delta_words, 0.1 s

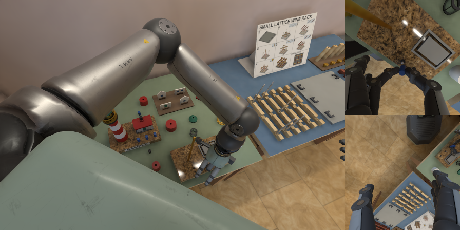R 490 365 104, 0 100 0, -90 0 43, 126, tips 0 -75 145, 23 74 147, 0 74 147, -23 74 147. L 160 655 182, -4 100 -5, 61 7 79, 9, tips 0 14 145, 23 -78 145, 0 -13 147, -23 -78 145. Base. Head 26 57. Camera 1530, 0 84 54, 100 0 0

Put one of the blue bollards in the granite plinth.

R right 0 tipaway 0 L left 3 down 2 away 1 tipnear 1 close 9t500492497i500500500m500512495r500500500 B500500500
